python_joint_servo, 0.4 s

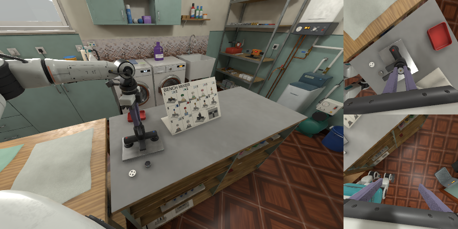R joints 10 132 23 109 -38 102 -150, 290 -332 431, 0 0 -100, 0 -100 0, 128. L joints 114 57 -119 91 -77 82 -41, 489 362 171, 0 0 -100, 95 33 0, 20. Torso joints 375. Base. Head 22 38. Camera 150 33 557, 73 30 -61, 38 -93 0
right.servo_j([0.169, 2.302, 0.404, 1.901, -0.671, 1.777, -2.616])
right.gripper.move(0.128)
left.servo_j([1.997, 0.995, -2.075, 1.586, -1.343, 1.434, -0.721])
left.gripper.move(0.020)
torso.move(0.375)
base.move(0.000, 0.000, 0.000)
head.move(0.389, 0.662)

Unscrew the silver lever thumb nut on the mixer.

right.servo_j([0.169, 2.300, 0.403, 1.904, -0.673, 1.775, -2.615])
left.servo_j([2.032, 0.983, -2.130, 1.585, -1.317, 1.408, 0.164])
left.gripper.move(0.000)
torso.move(0.376)
head.move(0.387, 0.662)
